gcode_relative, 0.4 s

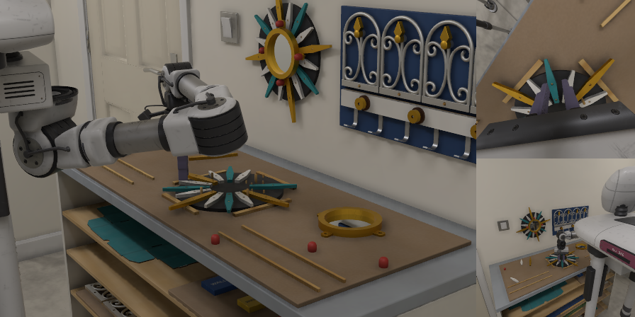R 555 107 58, 0 0 -100, 40 92 0, 26. Base. Camera 9 -1400 569, 40 87 -29, 91 -42 -3

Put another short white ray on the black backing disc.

G91 G1 X-4.3 Y83.6 Z20.5 A0.0 B0.4 C12.1 S29.8
